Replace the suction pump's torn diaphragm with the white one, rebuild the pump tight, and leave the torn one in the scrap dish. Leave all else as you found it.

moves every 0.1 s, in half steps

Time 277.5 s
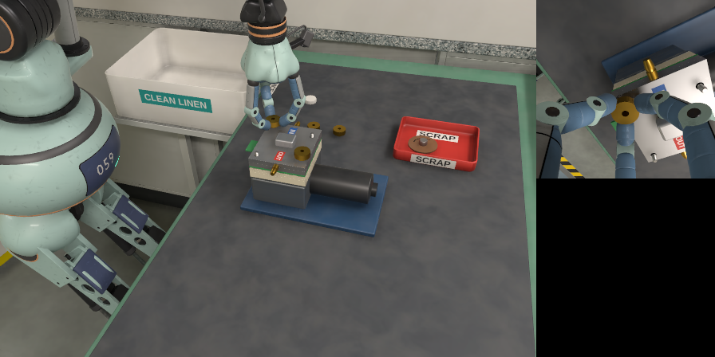C541 R494618426500600500517500401019t500482646i515509646m485508646e433495440

R500500500500612500500
R500500500500610500500
R500498500500610500500
R500498500502610499500
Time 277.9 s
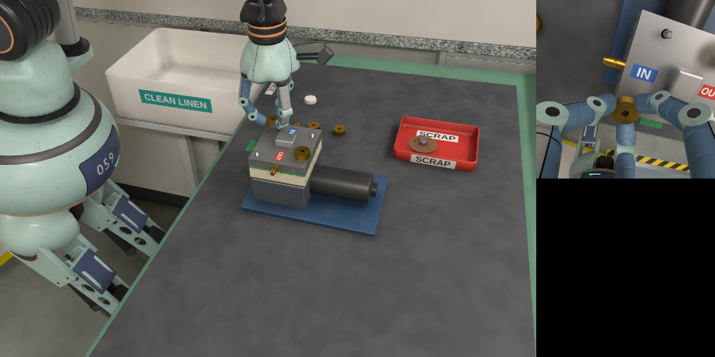C541 R494618426500600500438500422019t500482646i515509646m485508646e433495440

R500500500502610499500
R500500500500610500500
R500498500500604500500
R500498500500564500500
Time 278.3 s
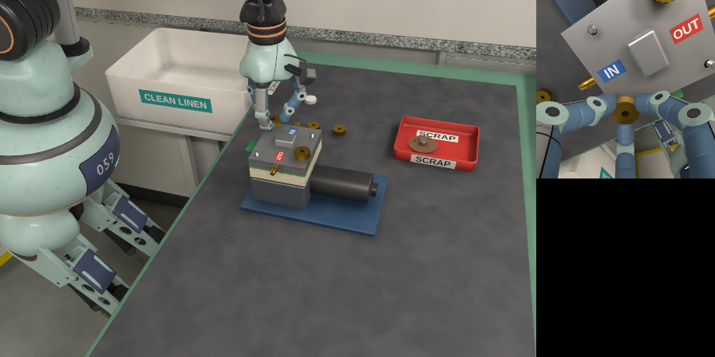C541 R494618426500600500400500491019t500482646i515509646m485508646e433495440

R500500500500524500500
hold
hold
R500498500500496500500t500511495i486493493m514491492
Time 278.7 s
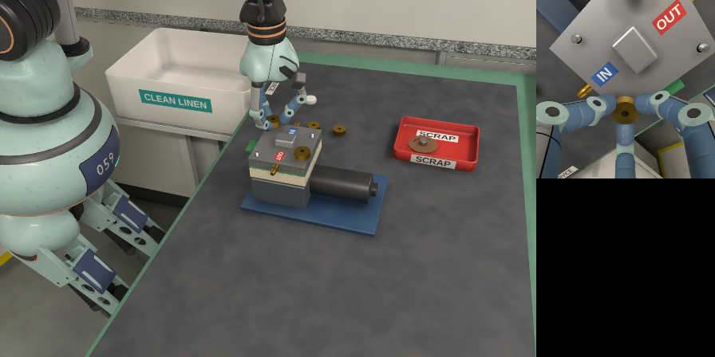C541 R494618426500600500400500501019t500482646i515509646m485508646e433495440

R500498500500488500500t500504499i495497498m505497498
R500500500500452500500t500499500i501500500m499501500
R500500500500412500500t500497500i503501500m498502500
R500500500500392500500m498502500
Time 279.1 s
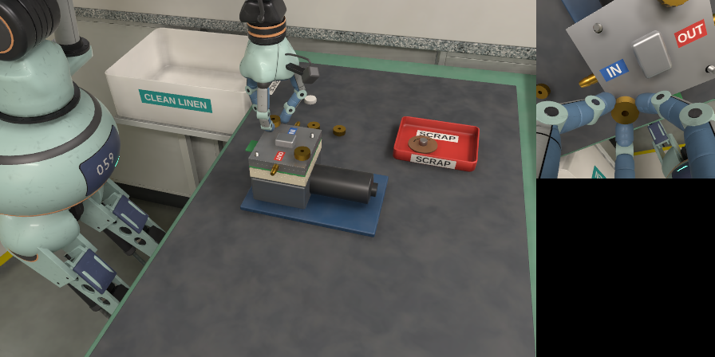C541 R494618426500600500406500466023t500480646i516510646m483509646e433495440

R500500500500390500500t500498500
R500500500500390500500
R500500500500390500500i502501500m499501500
R500500500500390500500t500499500m499501500
